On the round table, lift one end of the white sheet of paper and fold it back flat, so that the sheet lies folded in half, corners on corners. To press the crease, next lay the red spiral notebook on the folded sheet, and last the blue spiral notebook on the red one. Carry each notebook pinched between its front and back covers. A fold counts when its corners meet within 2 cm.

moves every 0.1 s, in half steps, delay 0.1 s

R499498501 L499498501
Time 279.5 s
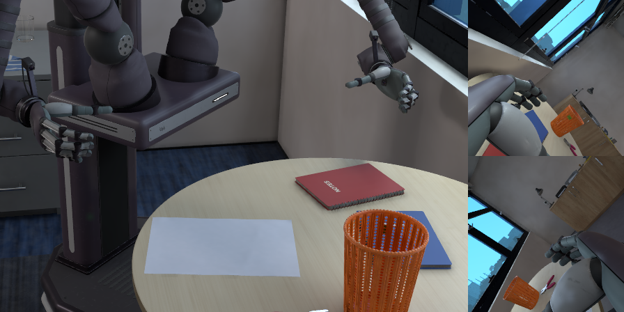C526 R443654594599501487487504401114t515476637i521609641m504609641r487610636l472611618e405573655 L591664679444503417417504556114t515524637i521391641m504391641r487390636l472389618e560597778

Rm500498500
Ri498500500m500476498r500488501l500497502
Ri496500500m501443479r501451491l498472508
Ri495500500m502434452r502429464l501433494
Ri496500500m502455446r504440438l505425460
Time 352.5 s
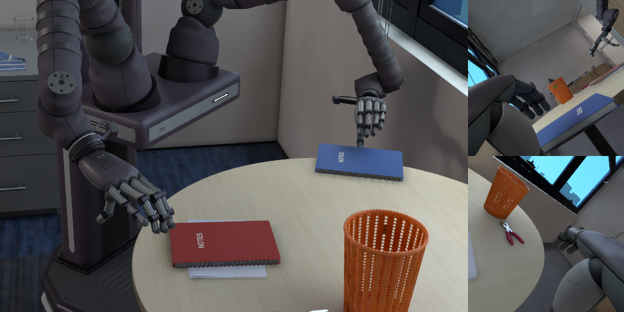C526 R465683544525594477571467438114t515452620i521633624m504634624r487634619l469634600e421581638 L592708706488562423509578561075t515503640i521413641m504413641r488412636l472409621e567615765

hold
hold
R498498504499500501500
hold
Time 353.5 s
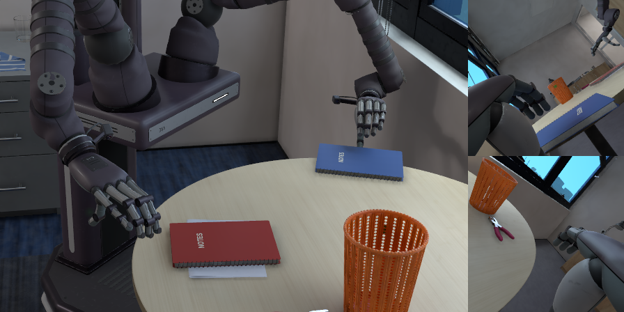C526 R462682542524594476567466435114t515452620i521633624m504634624r487634619l469634600e421581637 L592708707488562423509578561075t515503640i521413641m504413641r488412636l472409621e567615765

hold
L500498503
R499496501
hold
L500500500497500500500t500496500i500504500m500504500r500504500l500505500
L499502493496500501500t500493501m500502500
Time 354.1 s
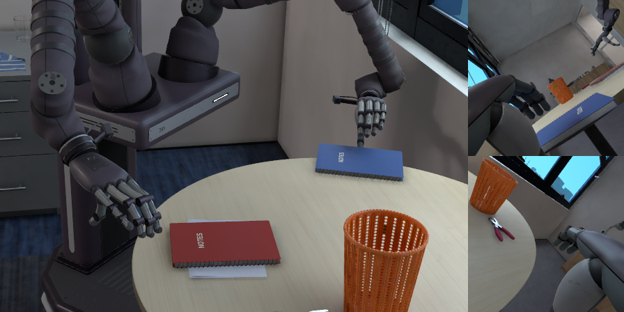C526 R462682542524594476567466435114t515452620i521633624m504634624r487634619l469634600e421581638 L592708707488562422509579561074t515502640i521414641m504413641r488413636l472410621e567615765

L498506486493500501500t500496500i500504500m500504500r500504500
L497510481492500500500t500497500i500505500m500505500r500505500l500505500
L497512481490500501500t500493500i500505500m500505500r500505500l500505500
L495512480490500501500t500498500i500505500m500505500r500505500l500505500
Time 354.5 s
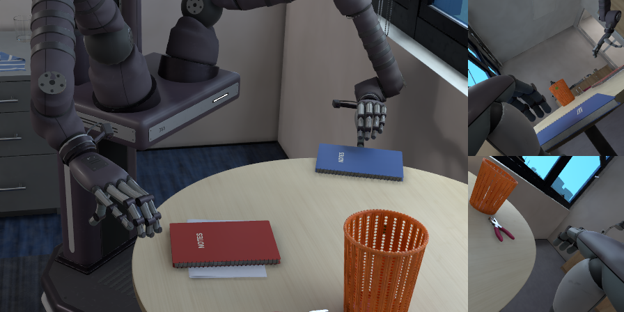C526 R462682542524594476567466435114t515452620i521633624m504634624r487634619l469634600e421581638 L592710704488558420509581558061t515496640i521420641m504419641r488419636l473417620e568618765

L495510480490500501500t500493500i500505500m500505500r500505500l500505500
L497510479490500501500t500493500i500505500m500505500r500505500l500505500
L497510479490500501500t500492500i500510500m500510500r500510500l500510500
L497512479490500501500t500493500i500505500m500505500r500505500l500505500
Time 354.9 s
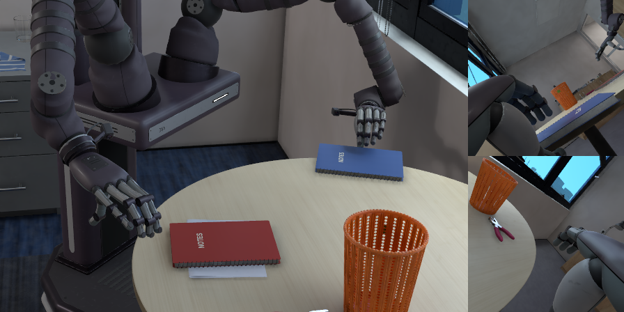C526 R462682542524594476567466435114t515452620i521633624m504634624r487634619l469634600e421581638 L591712700487554417508584553045t515487640i521427641m504426641r488426636l473424621e569623764

L497510481490500501500t500495500i500506500m500506500r500505500l500505500
L496508487t500504499i500502499m500501499r500503500l500503500
Lt500495499i500508498m500504499
Lt500498499i500502499m500501499
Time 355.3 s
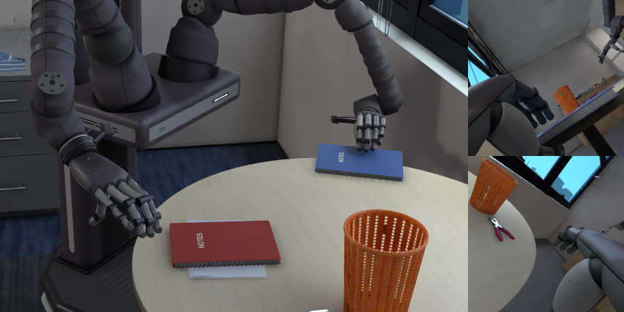C526 R462682542524594476567466435114t515452620i521633624m504634624r487634619l469634600e421581638 L590713697487550414508587549038t515486639i521434640m504432640r488432636l473430621e570627763

Lt500488498i500505499m500503499r500505500l500505500
Lt500498500i500502501m500504500r500505500
Lt500498501r500505500l500505500
Lt500499501i500502501m500503501r500505500l500505500
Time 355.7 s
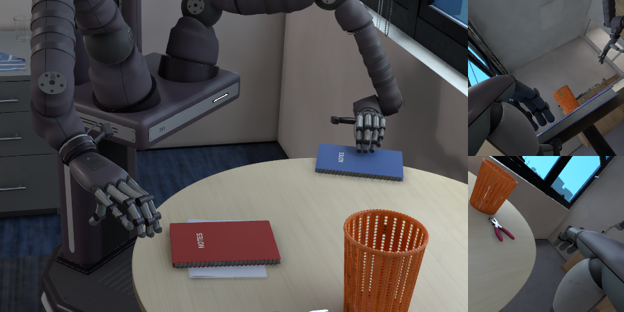C526 R462682542524594476567466435114t515452620i521633624m504634624r487634619l469634600e421581638 L590713697487550414508587549026t515478638i521438640m504435640r488437636l473434621e570627763

Li500504501m500504501r500505500l500505500
Lt500496500i500504500m500504500r500505500l500505500
Lt500497500i500505500m500505500r500505500l500505500
Lt499496501i500501500m500505500r500505500l500505500
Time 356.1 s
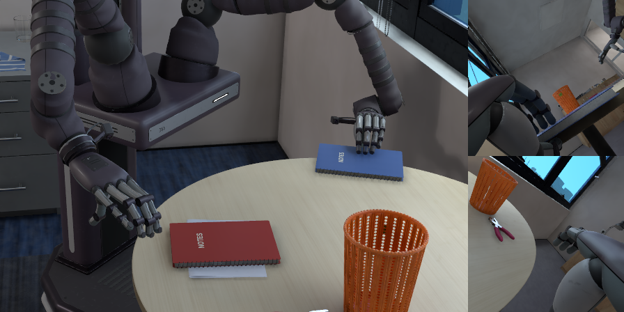C526 R462682542524594476567466435114t515452620i521633624m504634624r487634619l469634600e421581638 L590713697487550414508587549019t516475639i521441641m504441640r488444636l473441621e570627763

Lt499496500m500505500r500505500l500505500
Lt500496499i500504498m500501499r500502499l500502500
Lt502485495i499510496m500504497r500504498
Lt503475491i499514494m500507496r500505497
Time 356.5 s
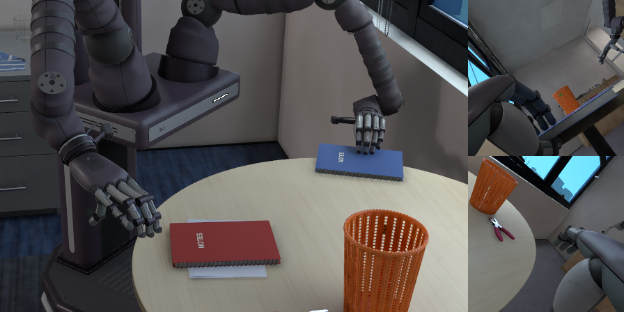C526 R462682542524594476567466435114t515452620i521633624m504634624r487634619l469634600e421581638 L590713697487550414508587549015t515473639i521443640m504442640r487445637l473445621e570627763

Lt503474491i499515494m500508496
Lt502476492
Lr501506498
hold
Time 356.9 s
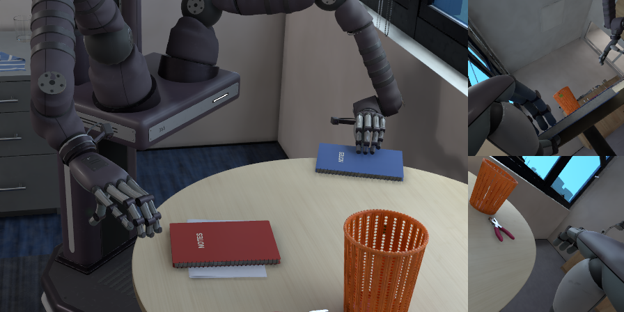C526 R462682542524594476567466435114t515452620i521633624m504634624r487634619l469634600e421581638 L590713697487548414508587548013t516471638i521443640m504442640r487445636l473445621e570627764

hold
L499472496508500500500
L498444489511500501500
L497416481514500498500e468402486
R499498501 L496406474514500498500e461396484
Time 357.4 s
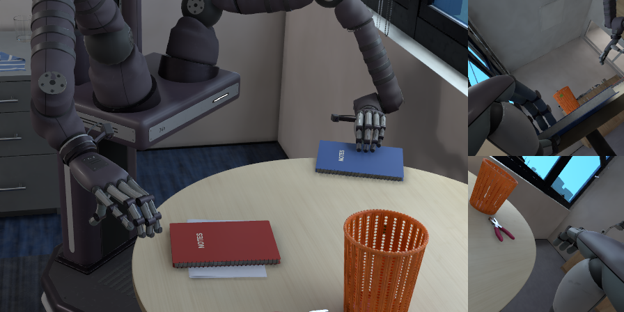C526 R462682542524594476567466435114t515452620i521633624m504634624r487634619l469634600e421581638 L590708696487551415508586551010t516470638i521445640m504444639r487446636l473445621e568619763

L493402463514500498500t502476492i499514495m500506498r501505498l500501500e454396482
L491402451516500499500e450400483
L487404439516500499500e444404480
L482408430516498499500t501478493i498515494r501506497l500501500
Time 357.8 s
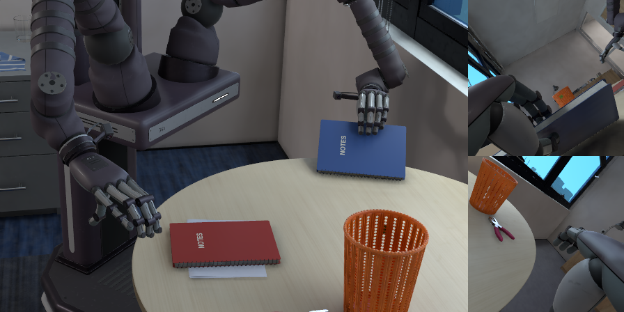C526 R462682542524594476567466435114t515452620i521633624m504634624r487634619l469634600e421581638 L589695691488558419509581557007t516468638i522446641m504445639r488446636l473446621e562606761

L471420421514498498500
L457434417511498498500t499480493i498517492m501506498
L443452414507496499500
L431466412504496499500
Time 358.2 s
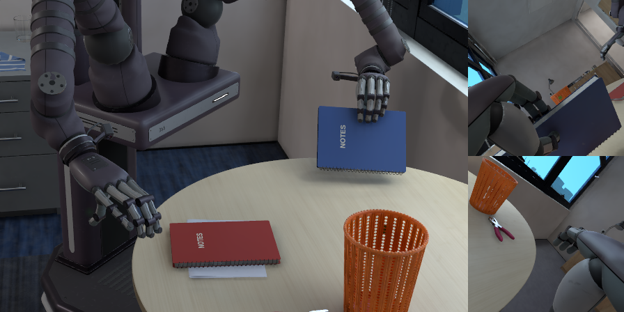C526 R462682542524594476567466435114t515452620i521633624m504634624r487634619l469634600e421581637 L585682678489565425509576565007t517467638i521444642m504446639r488448635l473447621e552592758

L422478408503494500500e462472467
L418484407e465478461
L418486407500494500500
L418486407501494499500
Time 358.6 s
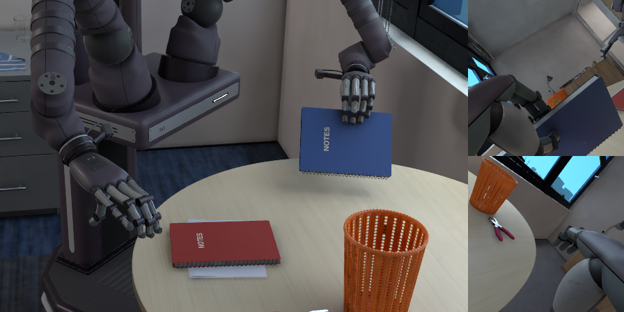C526 R462682542524594476567466435114t515452620i521633624m504634624r487634619l469634600e421581637 L571677660491568427507574567007t517467638i522444641m505446640r488448635l473447621e544585751

L417488408501494499500
L417486408501494499500
L417488408500494500500
L417490408500494500500
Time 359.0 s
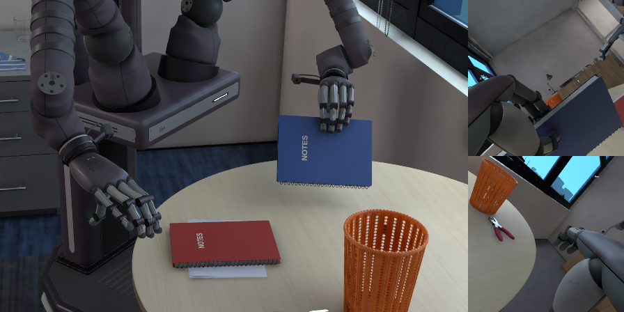C526 R462682542524594476567466435114t515452620i521633624m504634624r487634619l469634600e421581637 L559676646494569427506573568007t517467638i522444641m505446640r488448635l473447621e540584747

L417492408501494501500t498480493i498518491r500504498
L417492408503494500500
L417492408501494499500
L417494408501494499500
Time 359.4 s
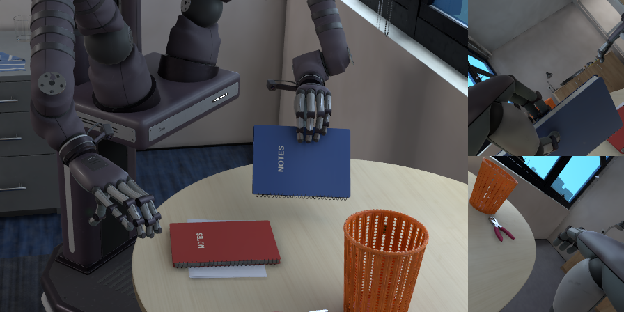C526 R462682542524594476567466435114t515452620i521633624m504634624r487634619l469634600e421581637 L545675630496570428503572570007t517467638i522445641m505446640r488448635l473447621e535584739

L417496408500494500500e451514434
L418496407500494500500e429510424
L417498408500494500500e402510416
L417496408501494499500e381510413
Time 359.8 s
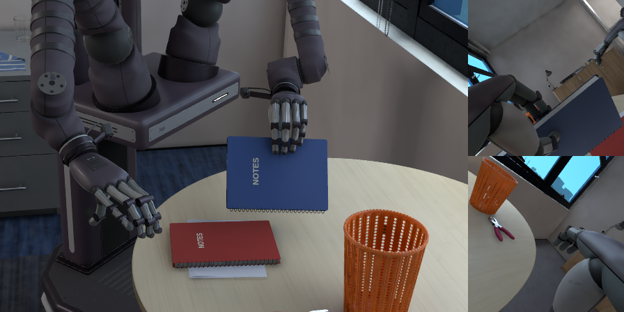C526 R462682542524594476567466435114t515452620i521633624m504634624r487634619l469634600e421581638 L529675613499571429500571571007t517467638i522445641m505446640r488448635l473447621e522586725

L417498408501494499500e372516419
L418496407501494499500e373524426
L418496407500494500500e372534433
L422494411500494500500e384538443
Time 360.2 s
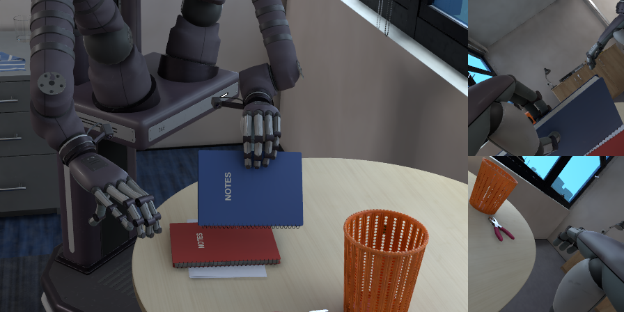C526 R462682542524594476567466435114t515452620i521633624m504634624r487634619l469634600e421581638 L516676599501572431498569572007t517467638i522445641m505446640r488448635l473447621e506588716

L444494438t497480493
hold
hold
hold
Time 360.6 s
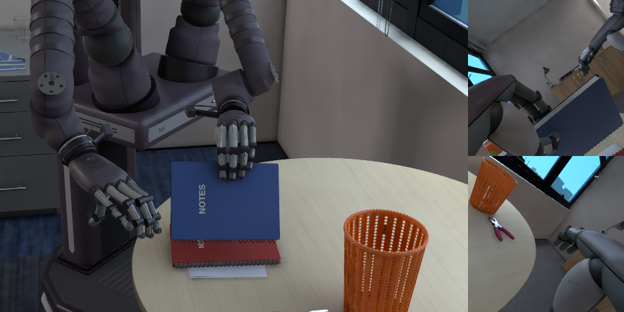C526 R462682542524594476567466435114t515452620i521633624m504634624r487634619l469634600e421581638 L506676587502573431496569573007t517468638i522445641m505446640r488448635l473447621e491592709

hold
L500494503499500499500
L500508506
L498528510
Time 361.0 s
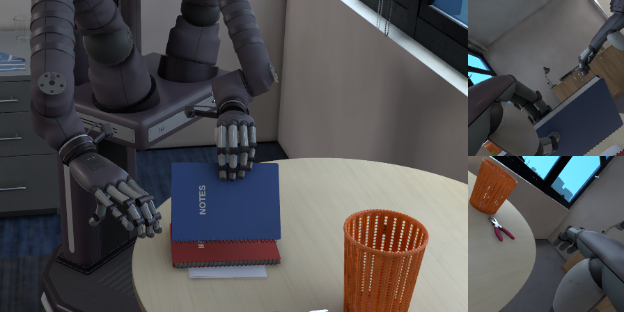C526 R462682542524594476567466435114t515452620i521633624m504634624r487634619l469634600e421581638 L506676587503572431497569572007t517468638i522445641m505446640r488448635l473447621e491592709

L496548520497500500500
L496556528496500498500
L495558539494500500500
L495556548493500498500e533518492
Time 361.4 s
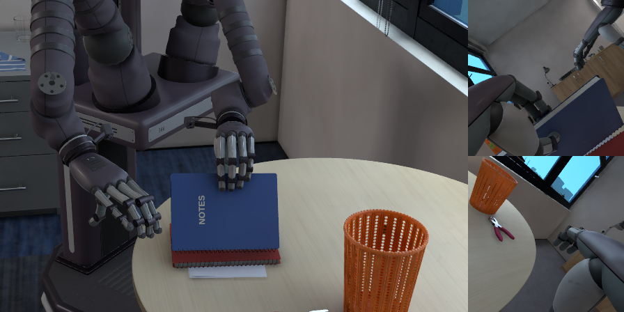C526 R462682542524594476567466435114t515452620i521633624m504634624r487634619l469634600e421581638 L505685590503571430497570571007t516468638i522445641m505446640r488448635l473447621e490596706

L493554549t498490497i498509496m500503499r501502499e562516497
L495550545499500501500t501499500i500499501m500500501r500500501e568516500
L496542534504500502500t501500499i500496501m500497500r500498500l500498500e540512499
L495536524510500502500t501501499i501494501m500495500r500495500l500495500e509506498
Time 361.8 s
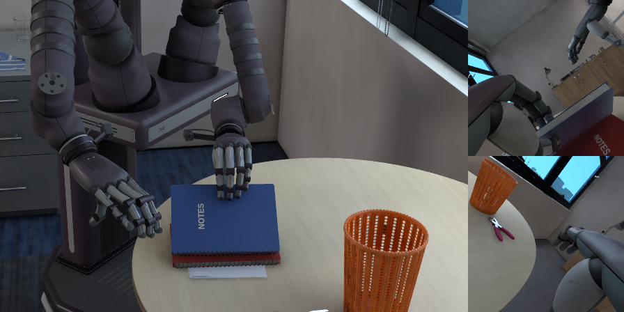C526 R463682542524594476567466435114t515452620i521633624m504634624r487634619l469634600e421581638 L505693597504570429497571570010t516472639i521446641m505446640r488448636l473447621e497598706

L494528514515500502500t501498499i500498500m500498500r500498500l500498500e489502497
L495524510518500502500t501500499i500497500m500497500r500497500l500497500e482498498
L497518506520500501500t500511500i500488500m500489501r500486500l500485500e475494499
L498516507523500501500t499515501i500488500m500488501l500484500e467492500
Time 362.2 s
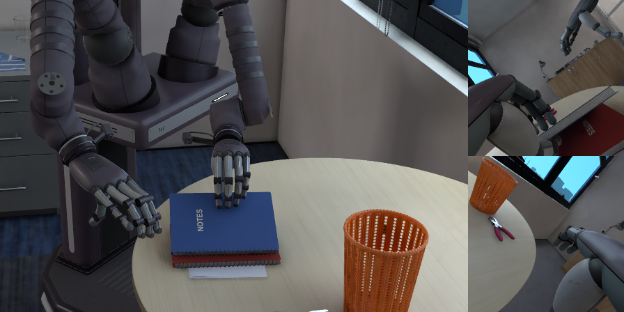C526 R462682542524594476567466435114t515452620i521633624m504634624r487634619l469634600e421581638 L504699600503577436496564577021t517476639i522439641m504440640r488441635l472439621e496599705

L497512506527500500500t499515501m500490501r500489500e464490503
L498510507531500502500t499515500i499493500m500491500r500491501l500491500e469488504
L498506507531500502500t499513499i499492500m500491500r500491501l500491500e474488504
L497506511528500501500t499512499i499491500m500491500r500490500l500490500e481488506
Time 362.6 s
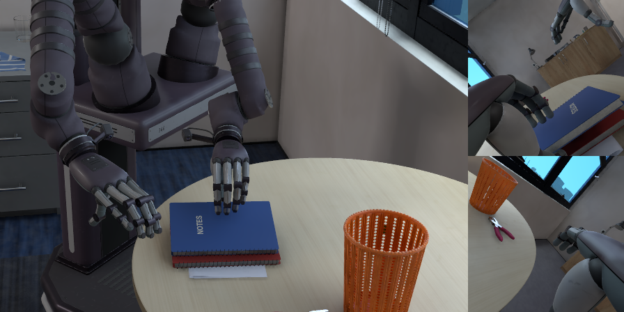C526 R462682542524594476567466435114t515452620i521633624m504634624r487634619l469634600e421581638 L504702601502585448496552585052t515495640i521428641m504427641r488427636l472425621e492597706

L498500518525500501500t499512499i500489500m500489500r500489500l500489500e492484510
R500498503 L496492528521500500500t500505500e502476517
L494470527517500501500t501503501i500490500m500490500r500490500l500491500
L496444520511500501500t501499501
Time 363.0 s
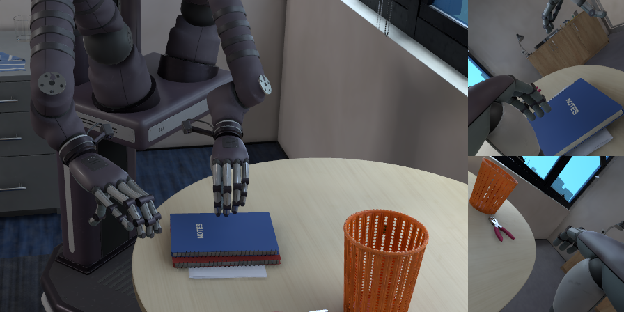C526 R462682542524594476567466435114t515452620i521633624m504634624r487634619l469634600e421581638 L503702605502592461496539592078t515507639i521414641m504414641r488414636l472411621e490593708

L496422517508498500500t500504501i500491500m500491500r500491500l500494500
L496410522506498500500t500504500l500494500
L492414542503496500500t500508500i500491500m500491500r500491500l500491500
L491422565t500506500e494432568
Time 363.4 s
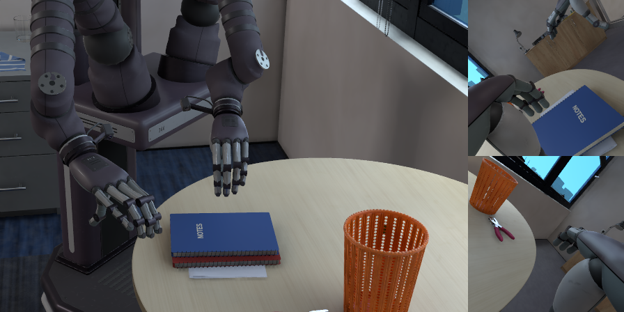C526 R462682542524594476567466435114t515452620i521633624m504634624r487634619l469634600e421581638 L503689609502594465495535593092t515512640i521405641m504404641r488404636l472401621e494583717

L488430582500494500500t500508500i500491500m500491500r500491500l500493500e475432574
L487434593497494500500t500505499l500497501e468432581
L485438597497494500500t500508497i500491499m500491499r500491499l500492497e462436586
L487438598497494500500e463440590
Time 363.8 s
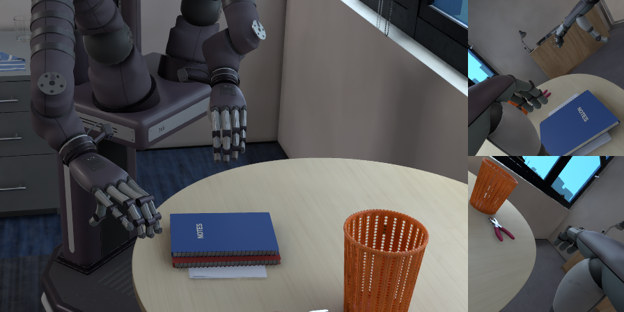C526 R462682542525594476567466435114t515452620i521633624m504634624r487634619l469634600e421581638 L501678621503593464492536593109t515520639i521396641m504396641r488395636l472395621e491574727

L488450582497494500500
L493468552
Li500499500
Lt502500500
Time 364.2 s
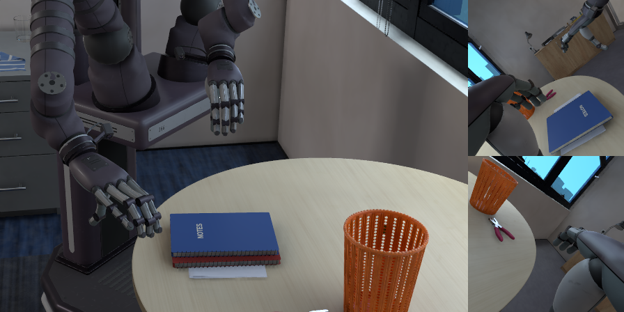C526 R462682542525594476567466435114t515452620i521633624m504634624r487634619l469634600e421581637 L500671633504592462489538592114t515525637i521391640m504391640r488390635l472389618e485566740

hold
hold
hold
hold
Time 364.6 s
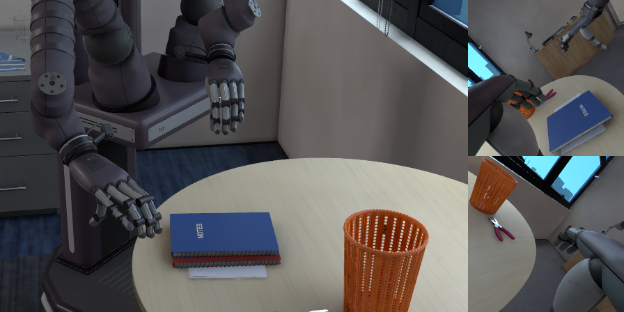C526 R462682542524594476567466435114t515452620i521633624m504634624r487634619l469634600e421581637 L500671633504593463489538592114t517525637i521390640m504391640r488390635l472389618e485565741

hold
hold
hold
hold
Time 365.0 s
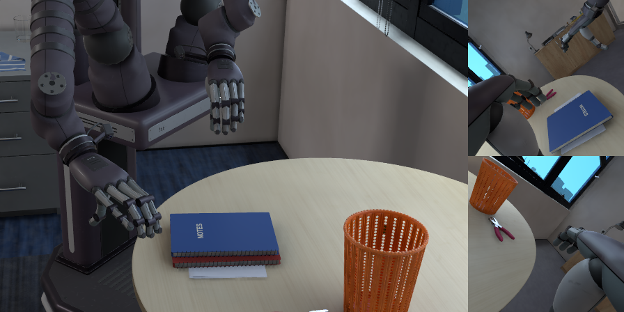C526 R462682542524594476567466435114t515452620i521633624m504634624r487634619l469634600e421581637 L500671633504593463489538592114t517525637i521390640m504391640r488390635l472389618e485565741

hold
hold
hold
hold
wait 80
done
